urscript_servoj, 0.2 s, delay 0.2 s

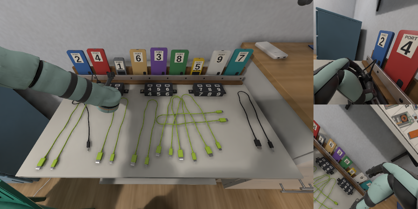R joints 141 77 -71 102 -124 122 -165, 495 -190 396, 0 0 -100, 100 0 0, 81, tips 13 -10 103, 18 89 104, 3 90 105. L joints 121 44 -133 97 -165 94 3, 687 261 35, 86 1 -50, -1 -100 -4, 5, tips 18 -27 91, 15 -51 91, 5 -38 53. Torso joints 119. Base. Head 0 33. Camera 237 -1 434, 64 0 -77, 0 -100 0
servoj([2.4580, 1.3456, -1.2370, 1.7763, -2.1627, 2.1277, -2.8767]) # right
rq_move(0) # right
set_thumb([0.013, -0.010, 0.103]) # right
set_index([0.018, 0.089, 0.104]) # right
set_middle([0.003, 0.090, 0.105]) # right
servoj([2.1092, 0.7690, -2.3300, 1.6896, -2.8841, 1.6363, 0.0512]) # left
rq_move(240) # left
set_thumb([0.018, -0.027, 0.091]) # left
set_index([0.015, -0.051, 0.091]) # left
set_middle([0.005, -0.038, 0.053]) # left
set_torso([0.119])
set_base([0.000, 0.000, 0.0000])
set_head([-0.0013, 0.5752])

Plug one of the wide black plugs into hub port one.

servoj([2.4590, 1.3425, -1.2386, 1.7704, -2.1637, 2.1279, -2.8798]) # right
servoj([2.1046, 0.7660, -2.3287, 1.6812, -2.8792, 1.6306, 0.0495]) # left
rq_move(255) # left
set_thumb([0.016, -0.044, 0.082]) # left
set_index([0.019, -0.035, 0.081]) # left
set_base([0.000, 0.000, -0.0002])
